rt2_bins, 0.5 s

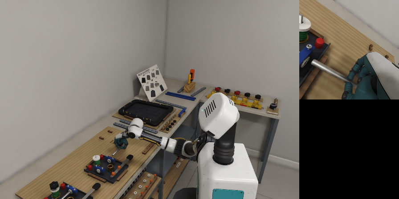R 529 -536 853, 3 8 -100, 93 -36 0, 0, tips 18 36 106, 19 55 108, 6 45 63, -10 43 56, -22 42 51. Base. Camera 183 653 1773, 12 -90 -42, -99 -14 2

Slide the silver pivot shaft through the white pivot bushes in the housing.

0 129 128 116 127 128 130 255 128 128 128 128 128 128 128 128 128 128 128 128 128 128 128 128 128 128
